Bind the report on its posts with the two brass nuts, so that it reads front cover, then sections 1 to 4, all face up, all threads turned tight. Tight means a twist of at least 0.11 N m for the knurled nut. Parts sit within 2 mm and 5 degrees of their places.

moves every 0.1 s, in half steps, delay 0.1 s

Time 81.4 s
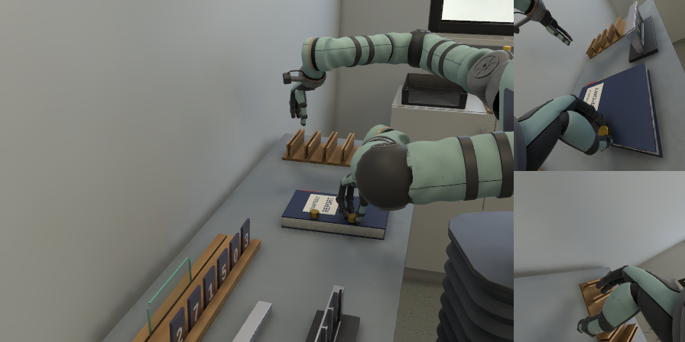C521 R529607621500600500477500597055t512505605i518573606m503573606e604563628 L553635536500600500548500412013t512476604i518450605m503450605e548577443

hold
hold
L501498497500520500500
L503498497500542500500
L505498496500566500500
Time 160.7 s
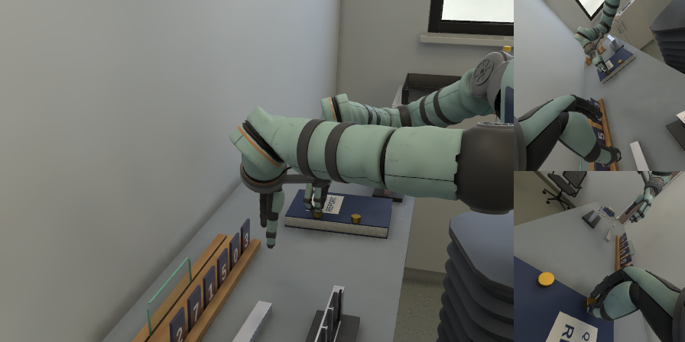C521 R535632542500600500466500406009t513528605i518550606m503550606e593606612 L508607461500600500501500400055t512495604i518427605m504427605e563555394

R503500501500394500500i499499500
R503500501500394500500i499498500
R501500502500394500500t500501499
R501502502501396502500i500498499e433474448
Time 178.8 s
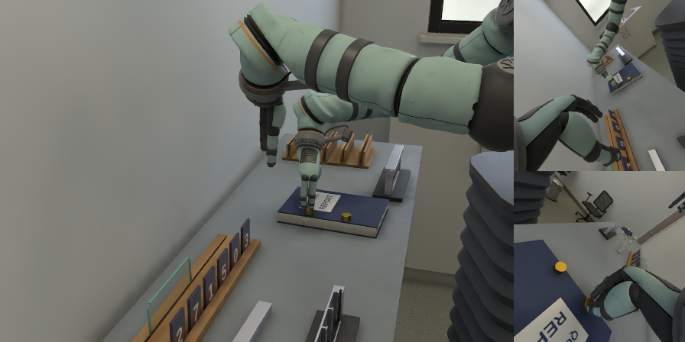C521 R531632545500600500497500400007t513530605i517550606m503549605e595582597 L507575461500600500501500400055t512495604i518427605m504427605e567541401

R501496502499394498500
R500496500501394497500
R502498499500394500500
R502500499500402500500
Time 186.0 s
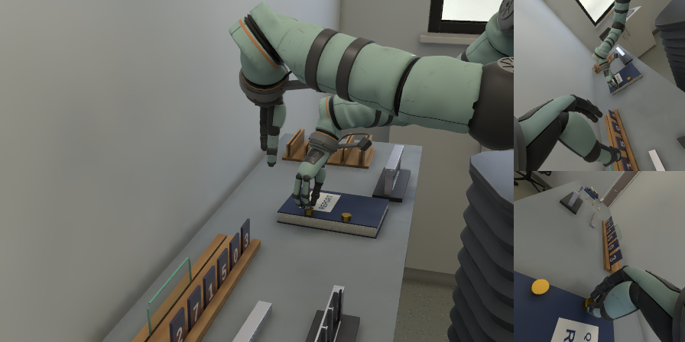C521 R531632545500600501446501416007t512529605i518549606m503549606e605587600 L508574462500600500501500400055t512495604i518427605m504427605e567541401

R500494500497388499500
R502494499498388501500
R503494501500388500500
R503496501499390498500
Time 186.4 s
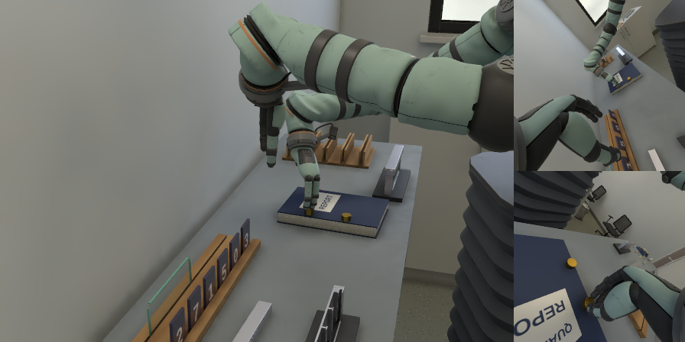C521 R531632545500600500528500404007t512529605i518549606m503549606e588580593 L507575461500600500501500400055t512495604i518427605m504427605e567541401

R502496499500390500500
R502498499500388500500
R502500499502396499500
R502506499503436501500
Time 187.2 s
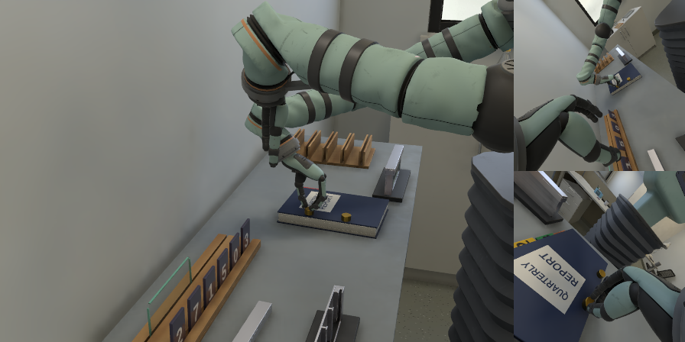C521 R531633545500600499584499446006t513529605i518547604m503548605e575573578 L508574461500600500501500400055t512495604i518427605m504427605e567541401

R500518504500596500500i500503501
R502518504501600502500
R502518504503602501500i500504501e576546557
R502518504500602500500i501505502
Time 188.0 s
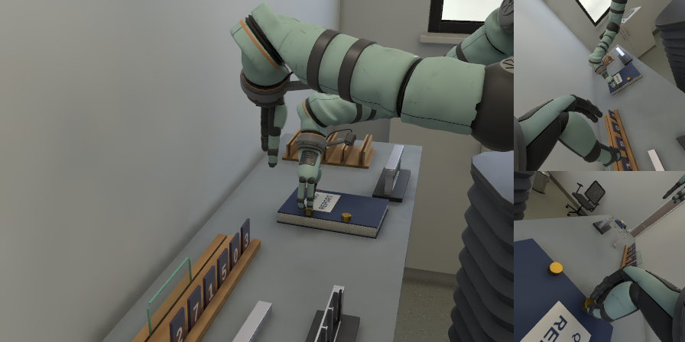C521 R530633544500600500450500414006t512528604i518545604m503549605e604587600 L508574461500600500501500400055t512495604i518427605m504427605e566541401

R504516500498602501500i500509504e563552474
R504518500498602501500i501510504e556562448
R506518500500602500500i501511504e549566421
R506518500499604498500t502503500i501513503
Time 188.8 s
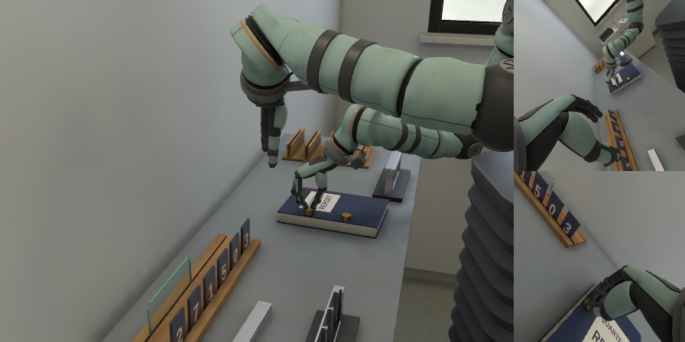C521 R530633544500600500402500519009t514531604i519555607m503550606e618605574 L508575461500600500501500400055t512495604i518427605m504427605e566541401

Ri500497499
Ri499492498
Rt500499500i499492498
hold
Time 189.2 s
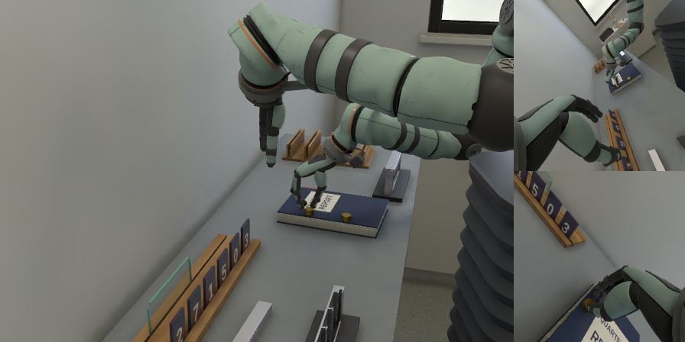C521 R530632545500600500402500519007t513530604i518551606m503550605e618605573 L508574461500600500501500400055t512495604i518427605m504427605e567541401

R502498499
R500498500500478500500
R502496499500434500500
R503496501500406500500
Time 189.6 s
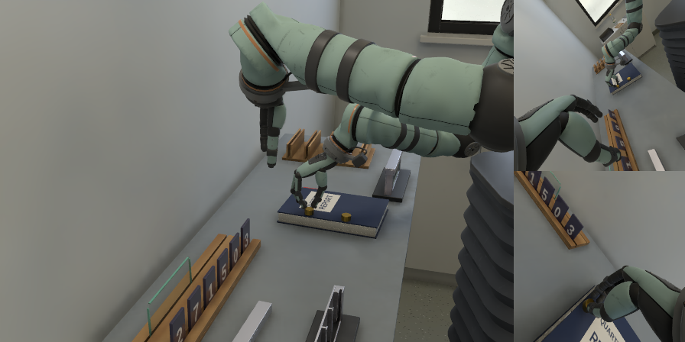C521 R530632544500600500400500496007t513530604i518550606m503550605e617603581 L507575461500600500501500400055t512495604i518427605m504427605e567541401

R503496503498398501500
R503496501497396499500
R501496502497396499500e446440553
R501496502497396499500
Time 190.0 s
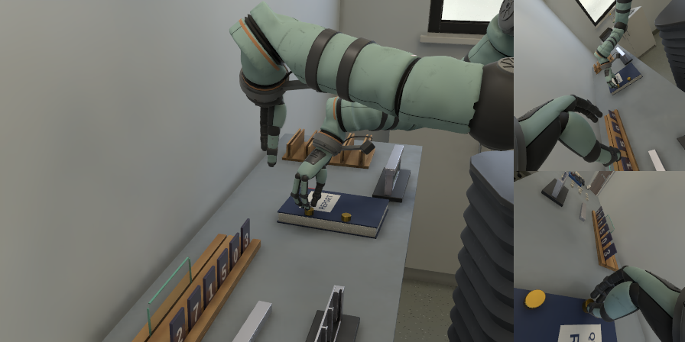C521 R531632545500600501432501427007t513530604i518550606m503550605e608590599 L508574462500600500501500400055t512495604i518427605m504427605e567541401

R500496500498396501500
R501496502500396500500e430468477
R503494501499396498500
R502494499499396498500
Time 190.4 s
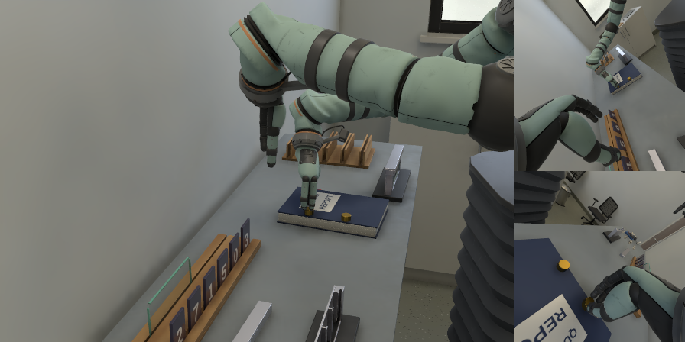C521 R531632545500600500505500400007t513530604i518550606m503550605e593582596 L507575461500600500501500400055t512495604i518427605m504427605e567541401

R500496500500396500500
R502496499500396500500
R502498499500396500500
R503504501500420500500
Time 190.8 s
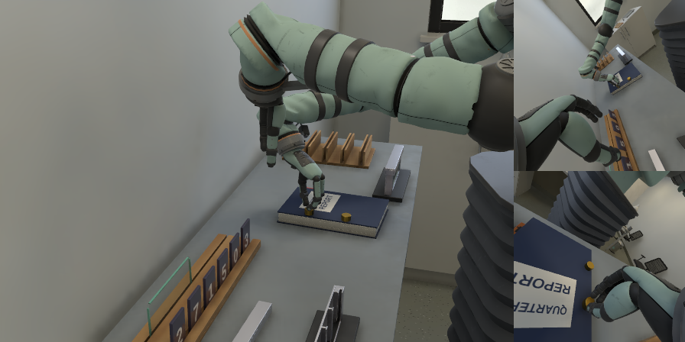C521 R530632545499600499574500433007t513530604i518550606m503550605e578575582 L507575461500600500501500400055t512495604i518427605m504427605e567541401

R503510501502462499500
R503514501502504499500
R503516503502540499500
R502518504502570499500
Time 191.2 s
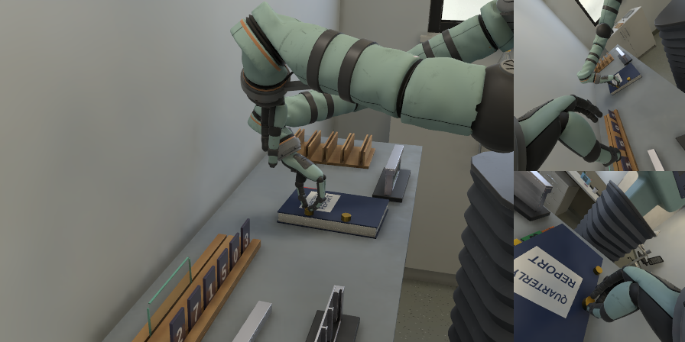C521 R531633545500600499576500435006t512529604i518548605m504547604e577574580 L508574461500600500501500400055t512495604i518427605m504427605e567541401

R502518504500592500500m500503502
R503518503500606500500
R503518501500610500500
R503518501500610500500t501508498i499497499m500501501e584544545
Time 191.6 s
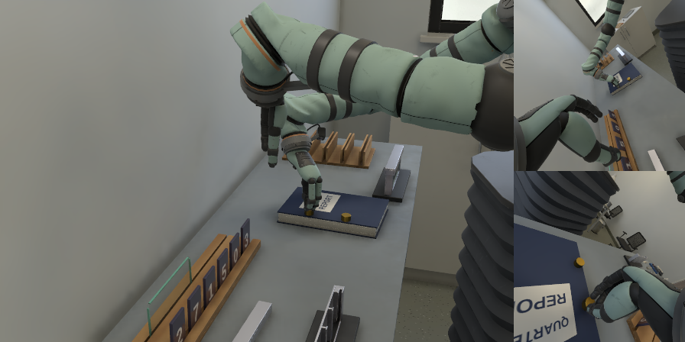C521 R530633544499600500510500400006t513528604i518547605m504546604e591581595 L508575461500600500501500400055t512495604i518427605m504427605e566541401

R503518501499610498500t501514496i499494498m500499500e582542531
R504518500499612498500t502515494i499493497e577540518
R504516500500610500500t502513496i500494498e571546499
R504516500498610501500t502511496i500495498e566558470
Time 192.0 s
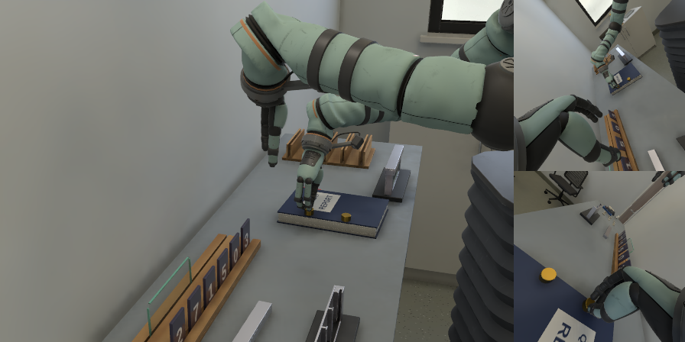C521 R530633545500600501432500426004t511529604i517547604m504545603e607589599 L508575461500600500501500400055t512495604i518427605m504427605e566541401

R506516500498610501500t503510497i500496499m500501501e561568438
R506516498498610501500t503509498
R504514498500612500500t503508498i500496499
R504508498500588500500t503507498i500497499
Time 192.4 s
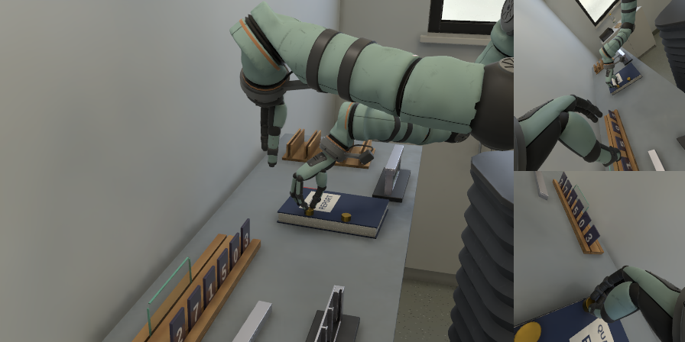C521 R530633545500600500400500501003t510530604i518547605m504545603e617603581 L508574461500600500501500400055t512495604i518427605m504427605e566541401

R504496498500542500500t503505498i500498499m500502501
R504490498t503503499i500499500m500502501
Rt503502500m500502501
Rt501497502i500502501m500502501
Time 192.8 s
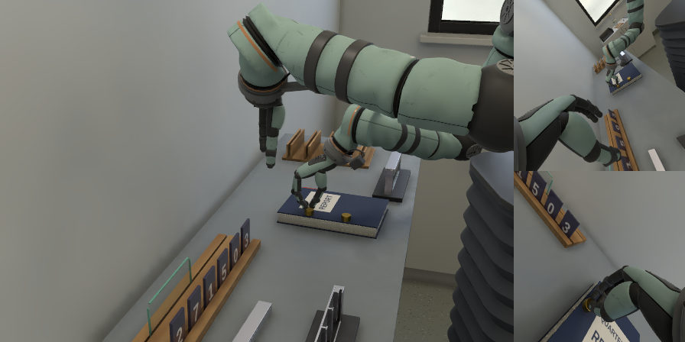C521 R530632545500600500402500520001t513533603i518546604m504547604e618606573 L507575461500600500501500400055t512495604i518427605m504427605e567541401

hold
Rt500497501
Ri500501500
R500496500500494500500
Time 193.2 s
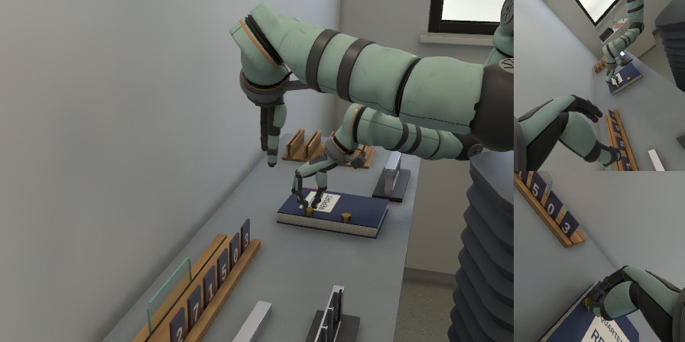C521 R531632545500600500402500520006t513530605i518548605m504549605e618606573 L508575461500600500501500400055t512495604i518427605m504427605e567541401

R500496500500454500500
R502496499500414500500
R504496500499398498500
R503496503497394499500
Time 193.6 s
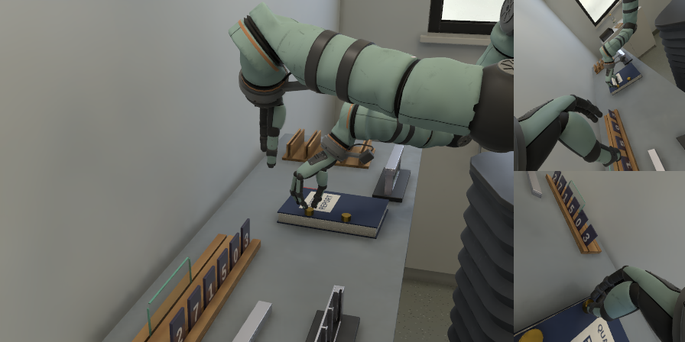C521 R531632544500600501406500466007t513529605i518549605m504549605e614598590 L508575461500600500501500400055t512495604i518427605m504427605e567541401

R502498504497392499500e448434567
R499496503497392499500
R500496500497394499500e435456505
R501496502500394500500
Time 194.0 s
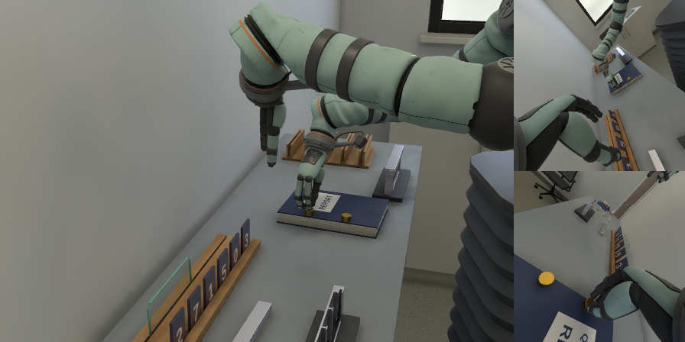C521 R530632545500600500460500408007t513529605i518549605m504549605e602586599 L507575461500600500501500400055t512495604i518427605m504427605e567541401

R502496499500392500500
R503494501499392498500
R501494502499392498500
R500496500500392500500
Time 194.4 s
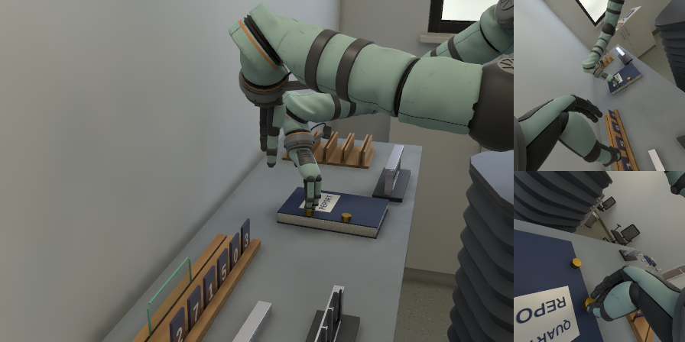C521 R530632545500600500540500408007t513529605i518549605m504549605e586578591 L508575461500600500501500400055t512495604i518427605m504427605e567541401

R502498499500392500500
R503500501502400499500
R502506499502438499500
R503514501502482499500
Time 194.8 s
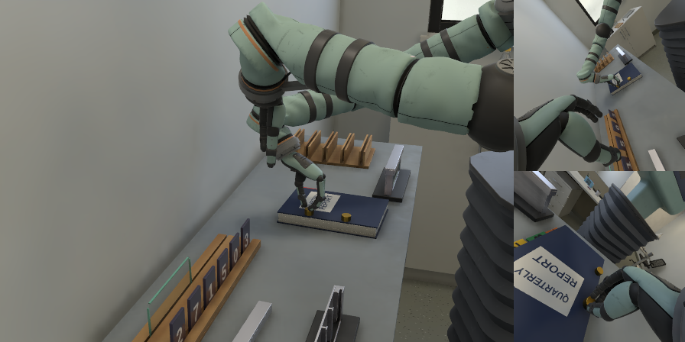C521 R530633545500600499588500453007t513529605i518549605m504548605e574572577 L508575461500600500501500400055t512495604i518427605m504427605e567541401

R503516503500522500500
R503518503500554500500i500501501m500502501
R501518502502578499500
R501518502502590499500i500504502m499504502
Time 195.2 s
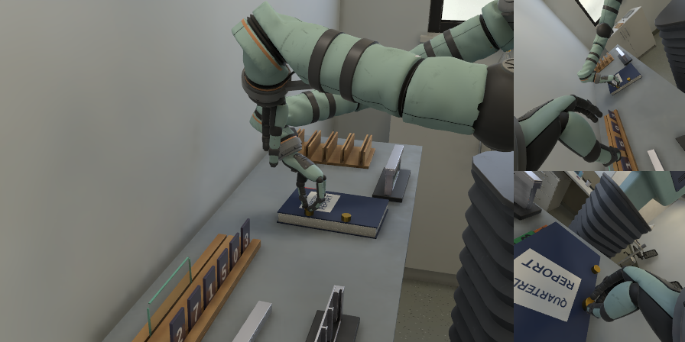C521 R531633544500600500566500425005t513529605i518546604m504547604e579575583 L508574461500600500501500400055t512495604i518427605m504427605e567541401

R501518502500596500500e570546558
R501518502501598502500i500505502
R501518502501598502500t500502499
R502518504500598500500i500507503m501500500
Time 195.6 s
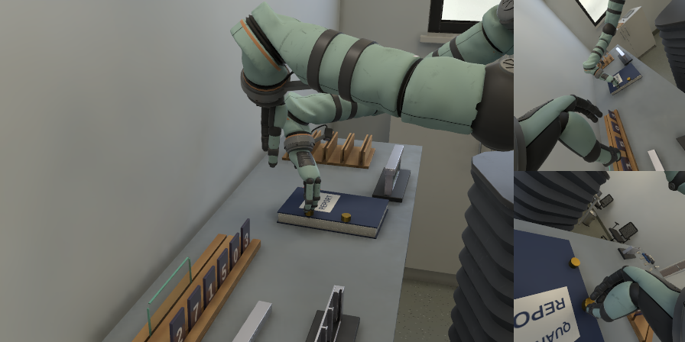C521 R530633544500600500498500400008t513528605i518545604m503550606e594583595 L508574461500600500501500400055t512495604i518427605m504427605e566541401

R503518503500598500500t499503499i500508503m501499499
R503518503500598500500i500509503e567538511
R505518502500598500500t500503500i500510504e565546490
R505518502500598500500i500511504e559554469
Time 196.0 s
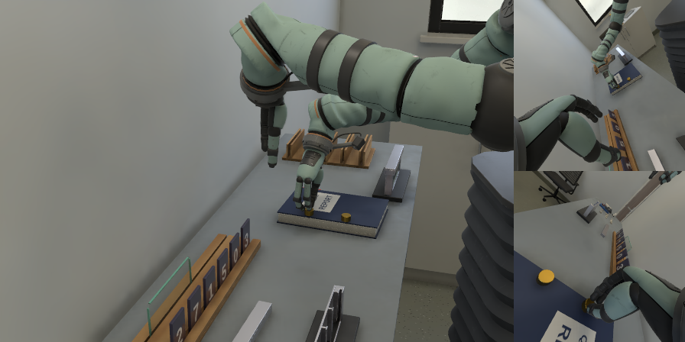C521 R530633544500600500431500428006t512529604i517544604m504549605e607589599 L508575461500600500501500400055t512495604i518427605m504427605e566541401

R505518502500598500500i500513503e553562445
R504518500500598500500e548564422
R504518500500598500500t501502499i501514502
R504514500499592498500i501514503
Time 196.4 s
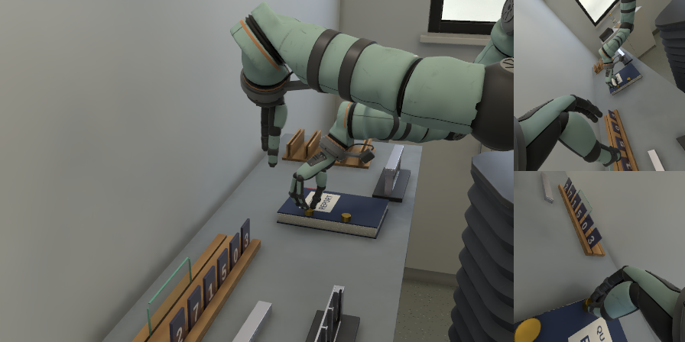C521 R530633545499600499400499494005t512530604i517547604m504549605e617602583 L508574461500600500501500400055t512495604i518427605m504427605e566541401

R504502500501558497500
R502492499502522499500i502513503
R500492500t500499501i502510503m500498500
R503492503500500500500t500498501i500495499
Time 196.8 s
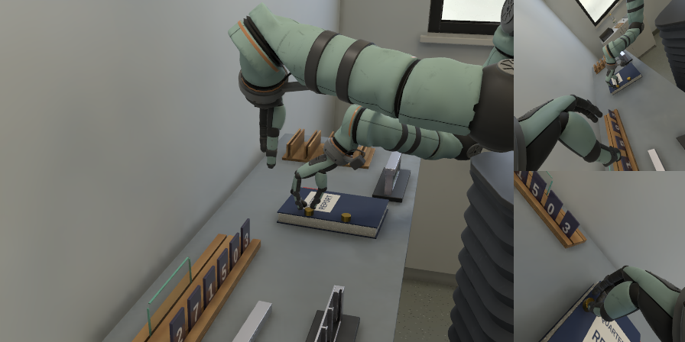C521 R530632545500600500402500520011t513531604i519560607m504550605e618606573 L507575461500600500501500400055t512495604i518427605m504427605e566541401

Ri499490498
R504496500
hold
hold
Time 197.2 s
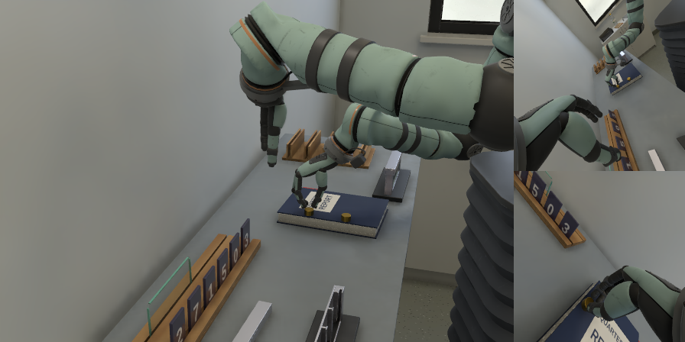C521 R531632545500600500402500520007t513530605i518550606m504549606e618606574 L508574461500600500501500400055t512495604i518427605m504427605e567541401

R499498498500456500500
R501498497500412500500
R503498501500396500500
R502496504499396498500
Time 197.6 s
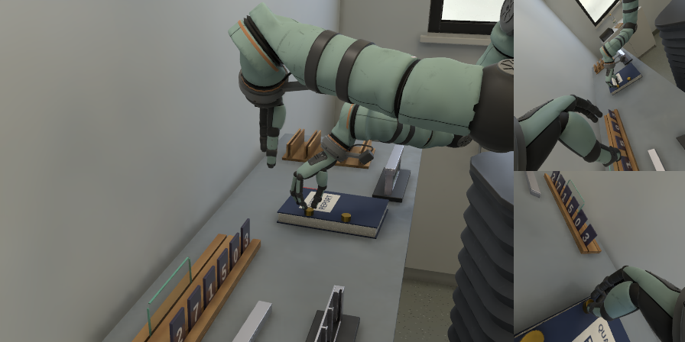C521 R530632544500600501406500467007t513530605i518550606m504549606e615598590 L508575461500600500501500400055t512495604i518427605m504427605e567541401

R502496504499396498500e450436566
R501496502497396499500
R501496502497396499500e439456510
R501496502497396499500
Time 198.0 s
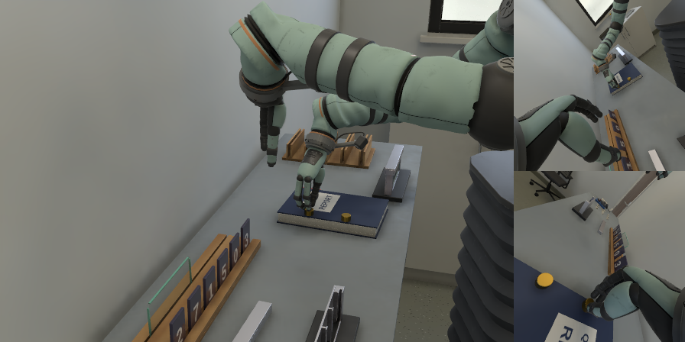C521 R530632545500600501457501410007t513530605i518550606m504549606e603586600 L508575461500600500501500400055t512495604i518427605m504427605e567541401

R502496499497396499500
R501496502500396500500
R501496502500394500500
R503496501500394500500
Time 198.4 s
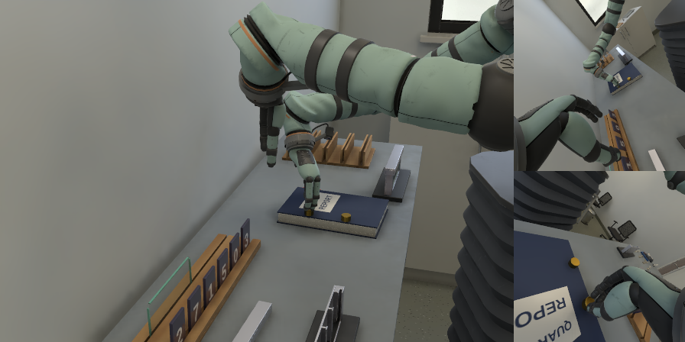C521 R530632545500600500535500406007t513530605i518550606m504549606e587579591 L507575461500600500501500400055t512495604i518427605m504427605e567541401

R502496499500396500500
R502500499502402499500
R503508501502438499500
R503518501
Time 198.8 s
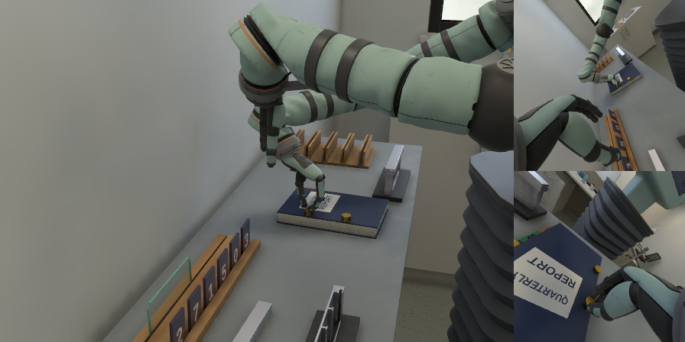C521 R530633545500600499584500446006t513530605i517549605m504548605e575573578 L508575461500600500501500400055t512495604i518427605m504427605e567541401

R502526504502506499500
R500532506502524499500m499502501
R499534507500552500500m499504501
R499534507501580502500
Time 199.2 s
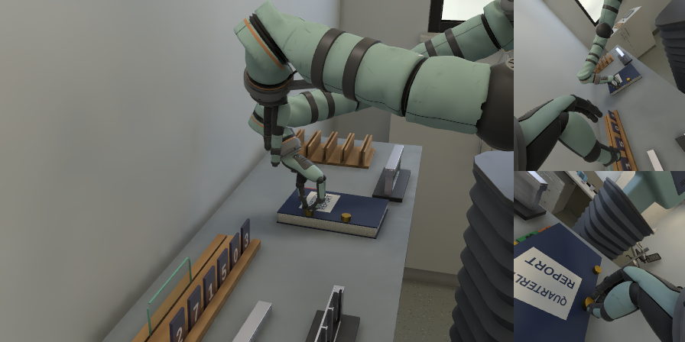C521 R531633544500600499572499431005t512529605i518547604m503546604e577574580 L509574461500600500501500400055t512495604i518427605m504427605e566541401

R500534506502594499500i500503502m500505502
R501532508502596499500i500504502m500501500
R501532508500596500500t500502499i500505503m500499500e578548548
R503532507500594500500i501506503
